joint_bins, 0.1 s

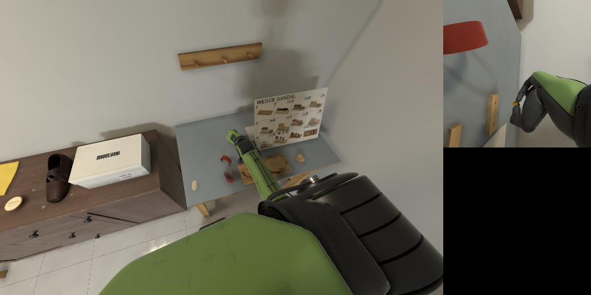R joints 1 13 90 -34 -45, 553 -301 71, 43 -60 -67, 81 58 1, 3, tips 18 33 107, 19 58 108, 7 43 65, -10 42 58. Torso joints 826. Base. Head -22 58. Camera 114 -26 767, 49 -20 -85, -38 -93 0

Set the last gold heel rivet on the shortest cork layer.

127 129 133 124 128 0 128 128 128 128 128 128 128 128 128 128 128 128 128 128 128 128 128 128
